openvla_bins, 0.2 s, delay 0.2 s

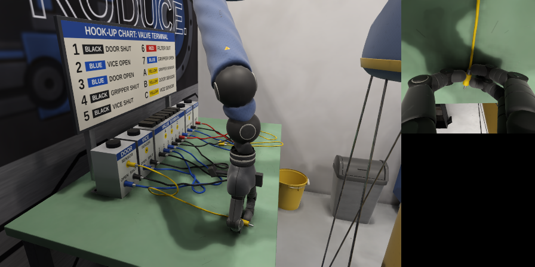R 104 235 643, 3 95 32, 39 -30 87, 5, tips 0 -15 157, 15 14 158, -15 12 158. Base. Camera 1287, 0 -94 -33

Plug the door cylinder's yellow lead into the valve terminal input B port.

128 114 123 128 128 128 0 128 129 128 128 127 128 128 128 128 128 128 128
